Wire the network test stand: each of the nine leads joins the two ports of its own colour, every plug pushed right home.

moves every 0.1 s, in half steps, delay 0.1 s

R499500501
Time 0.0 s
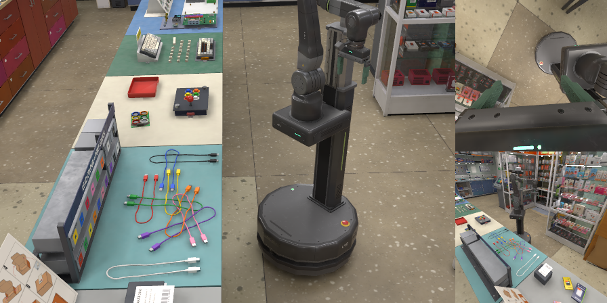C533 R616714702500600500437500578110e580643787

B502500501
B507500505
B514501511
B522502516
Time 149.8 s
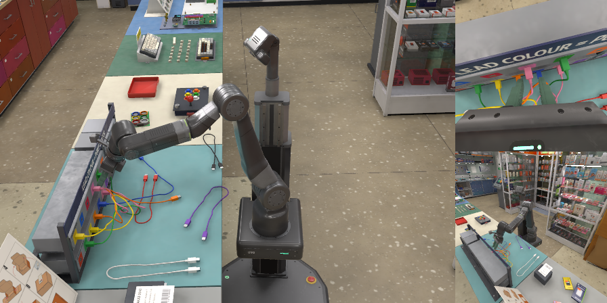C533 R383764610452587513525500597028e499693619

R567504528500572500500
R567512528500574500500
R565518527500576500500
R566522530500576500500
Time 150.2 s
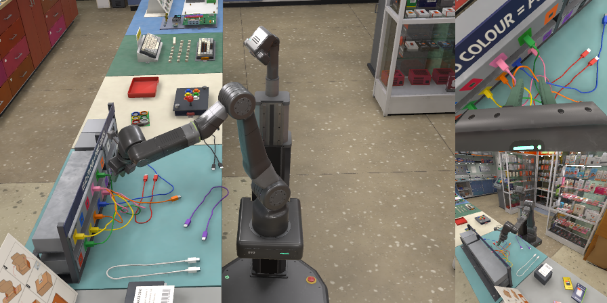C533 R396766616465587535571500570028e503692618

R566522530500574500500
R566522530500574500500
R564522529500574500500
R564522529500574500500
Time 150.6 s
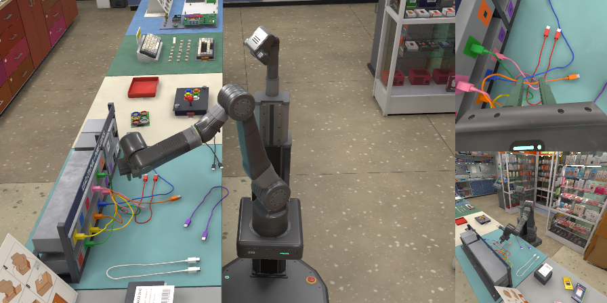C533 R410771622488587548597500523028e501693617

R564524529501574498500
R564528529501576498500
R559536527500576500500
R553542523500574500500
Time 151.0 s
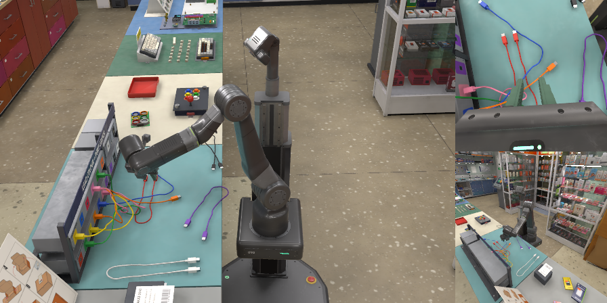C533 R423777628516587547595500469028e498694617

R548550522500574500500
R540556519500574500500
R533560515501570498500
R528556511501564498500
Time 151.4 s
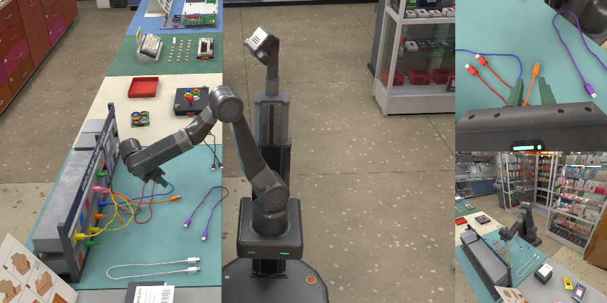C533 R431789632538587533566500424028e491696619

R520548509500548500500
R515534507499530502500
R510518503
R504504501500504500500
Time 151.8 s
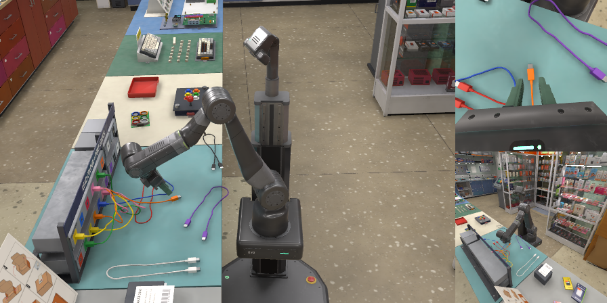C533 R434797634545587522545500411028e487698621

hold
hold
R508512502
R513524506
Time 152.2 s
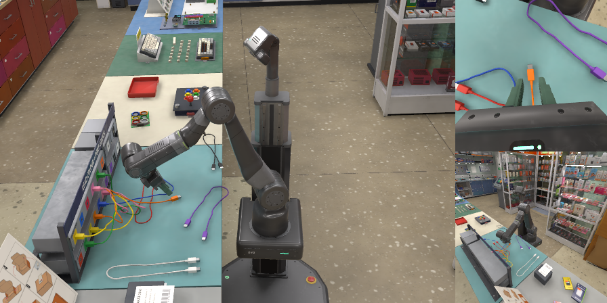C533 R435798634545587522544500410028e487698621

R516532509502498501500
R516534509
R517534507
R515528505
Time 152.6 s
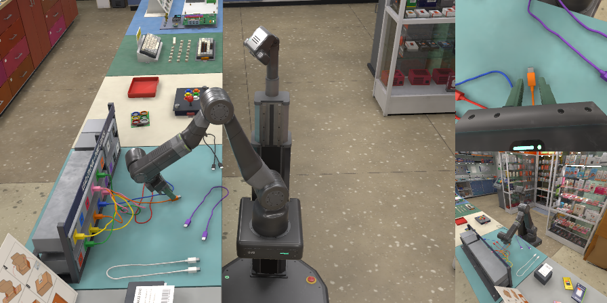C533 R438805636545586523545500411028e485698621

R508516502
hold
hold
hold
R503498499500500500472
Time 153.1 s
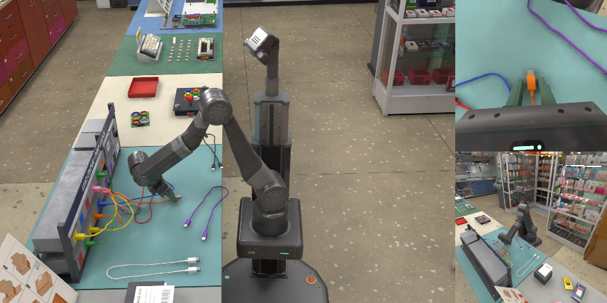C533 R439807636545586523545500411028e485699621

hold
hold
hold
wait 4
R495482496
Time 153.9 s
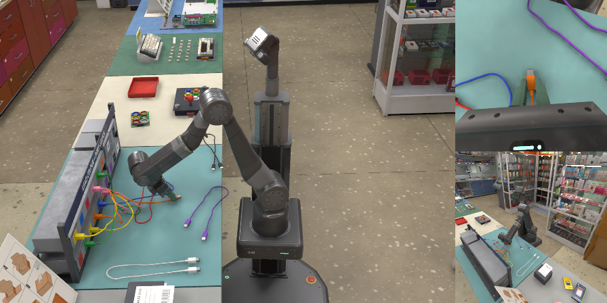C533 R439807636545586523545500411014e485699621

R487464494500496500500
R482450490500478500500
R479442487500456500500
R477436486500438500500
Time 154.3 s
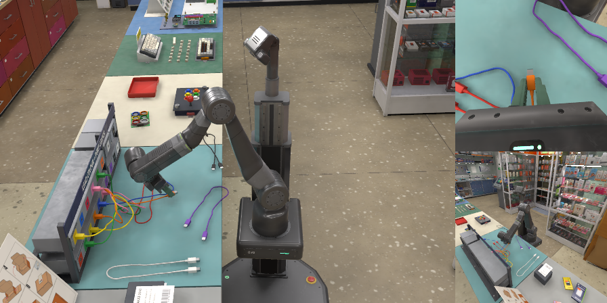C533 R435797634541586530559500419014e489697620

R475434488500430500500
R474436490500428500500
R470438490500428500500
R463442497500428500500
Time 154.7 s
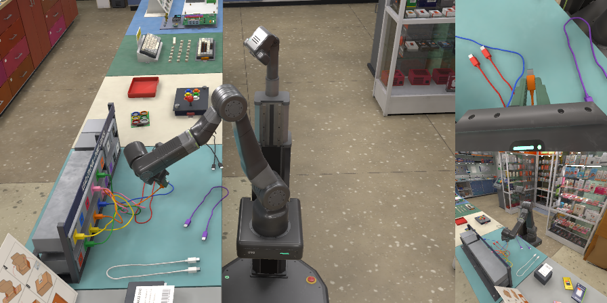C533 R429784632520586546591500460014e499693619

R457448503499428502500
R450456511499428502500
R444464518500428500500
R440474523500426500500
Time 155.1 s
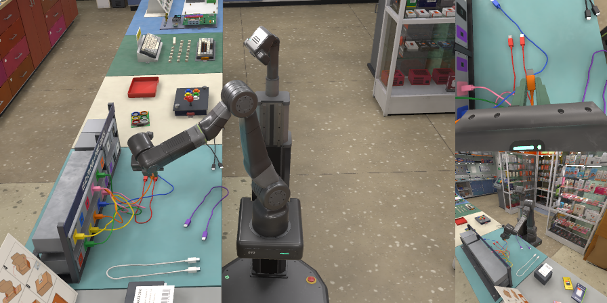C533 R418774634494587550599500511015e505691621

R439480527500426500500
R440484529500428500500
R440486529500428500500
R441488527500428500500
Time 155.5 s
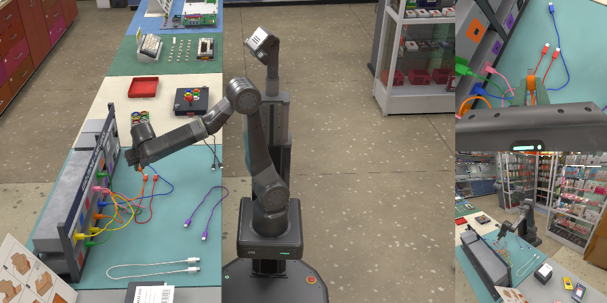C533 R405771640470587540580499561015e508690625

R443488528497430501500
R446488525499436502500
R450488524500440500500
R453490523500442500500
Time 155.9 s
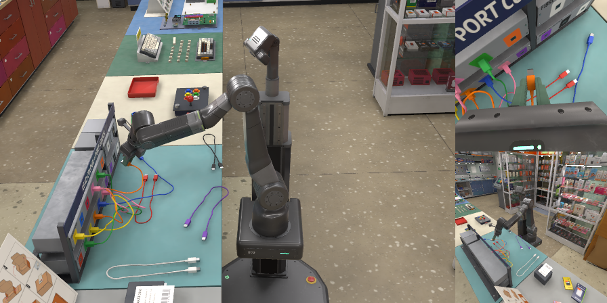C533 R393769645456587521543500590015e507690628

R453494521500444500500
R457498518502448501500
R460504514502454501500
R467514510500468500500
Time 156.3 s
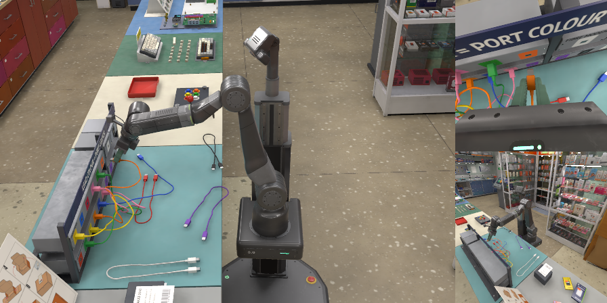C533 R383768650451587503506500600015e499692631

R477524505500484500500
R490518499
R499506497
hold
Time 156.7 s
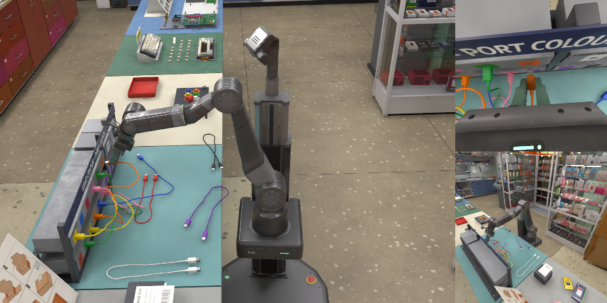C533 R379772650451587500499500600015e495694632

hold
R496498499
R490498499
R485498500
R488498498
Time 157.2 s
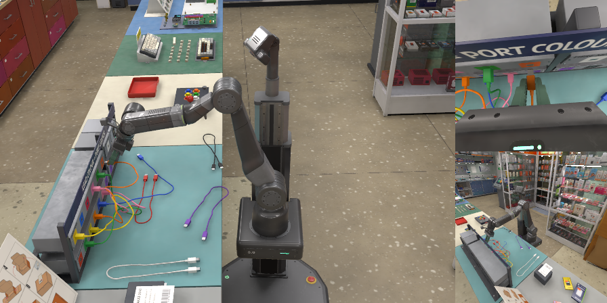C533 R378772650451587500499500600015e493694632

R488500498
R486500498
R482500498
R475502498501500504500
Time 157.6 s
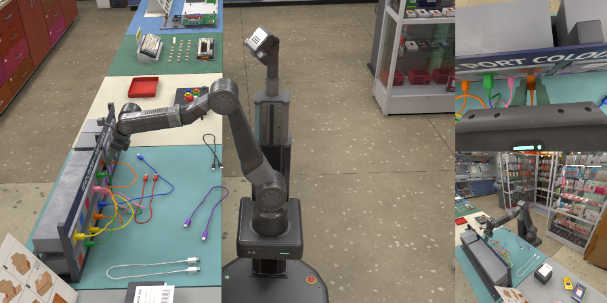C533 R375772650451587500499500600015e490696632

R475506498500500506500
R476508496499500508500
R477506499
R479500500499500502500
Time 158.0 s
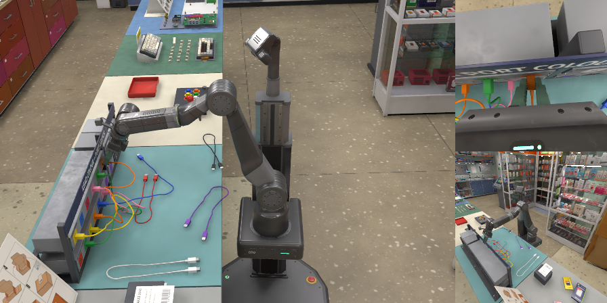C533 R373772650450586500499500600014e489696632

R489500501500500500500
R498500499
R499500497501500503500
R499500497
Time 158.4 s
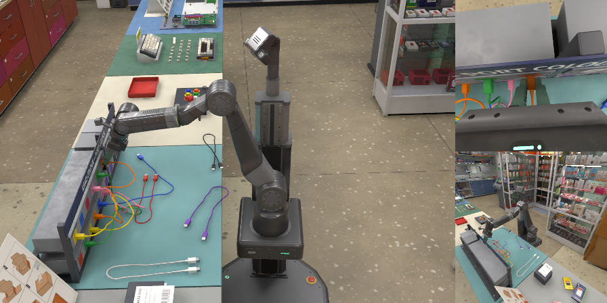C533 R373772650451587499499500600014e490696632

R499500497500500500500
hold
hold
R498500499500500500513
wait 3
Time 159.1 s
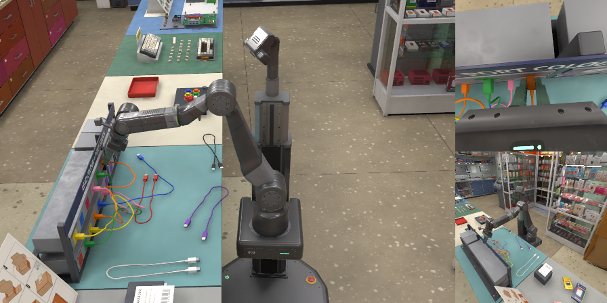C533 R373772650451587500499500600014e490696632

hold
hold
hold
hold
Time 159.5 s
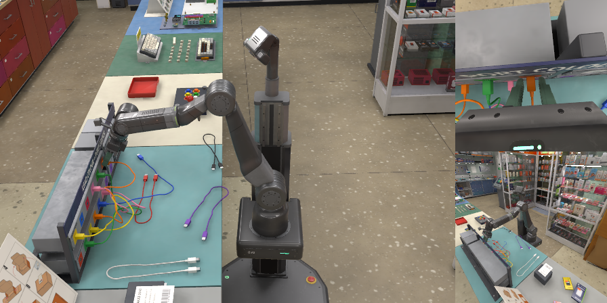C533 R373772650451587500499500600027e489696632

hold
hold
hold
R503498497
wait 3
R509484499
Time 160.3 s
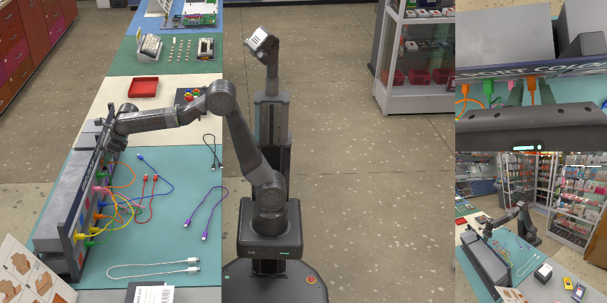C533 R373772650451587500499500600027e490696632

R519470500500502500500
R534458511500510500500
R544462527501518498500
R544486552499528496500
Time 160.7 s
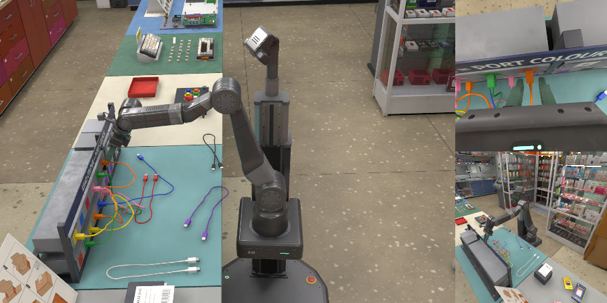C533 R379765653451587503506500600027e496693632

R539520574500534494500
R533542582499536496500
R529548581499536496500
R529548581499536496500
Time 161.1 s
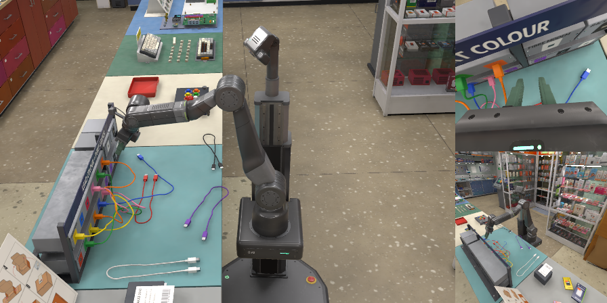C533 R386772669457589514531500595027e497693635

R526550582497536495500
R529548581497536495500
R527548580499536496500
R527548580499534496500
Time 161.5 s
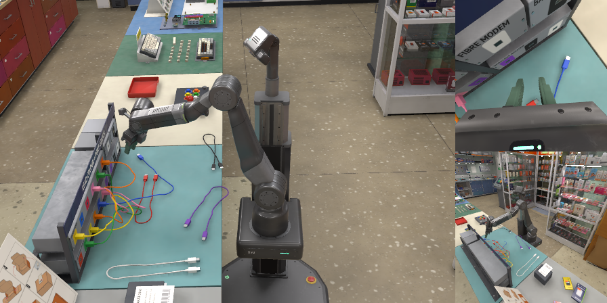C533 R392782687465591523555500584027e492695640

R527550580497534495500
R526546576497534495500
R523542566497530497500
R514536549499522497500
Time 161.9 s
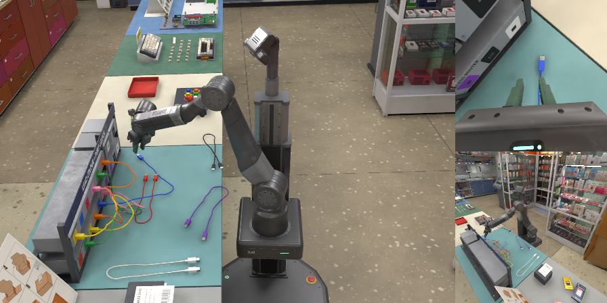C533 R397793703474593527573500568027e485699646

R505528529500514500500
R501516511
hold
R503498499
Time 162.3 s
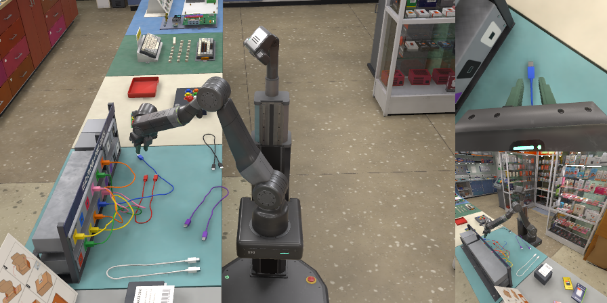C533 R397797707476593529577500564027e483701649

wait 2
R497506501505502504500
R494514506510504507500
R491526510517506512500
R490532512520508515500
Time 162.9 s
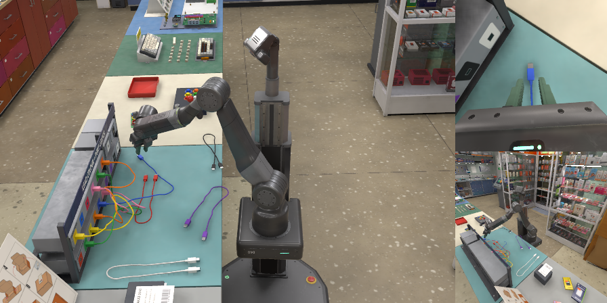C533 R396799709473590534579500562027e481702648

R489536509
R491534510505502504500
R496520507
hold
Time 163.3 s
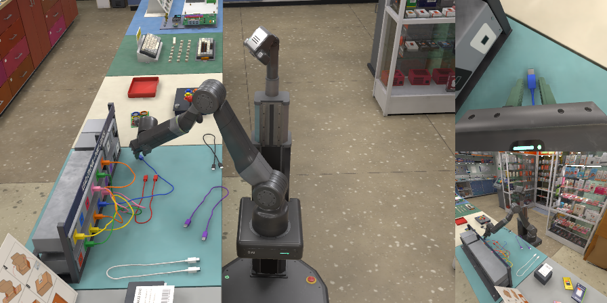C533 R394807711470586542581500559027e477704650

hold
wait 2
R501498498500500500472
hold
hold
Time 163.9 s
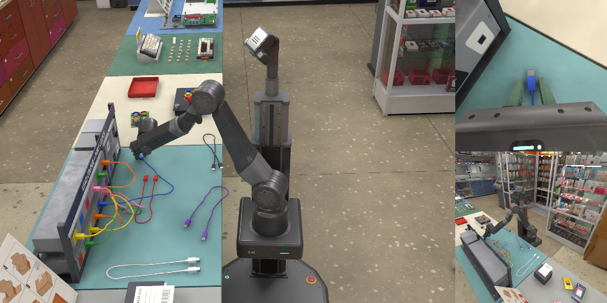C533 R394807711470586542581500559027e477704650

R503498499
hold
hold
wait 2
R507482492
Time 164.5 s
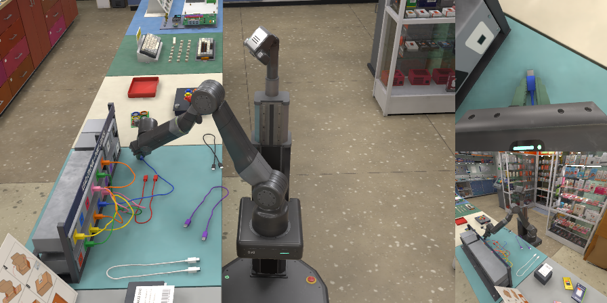C533 R394807711470586542581500559015e477704650

R511462485499498502500
R518436476500494500500
R522418469500490500500
R526404464500486500500
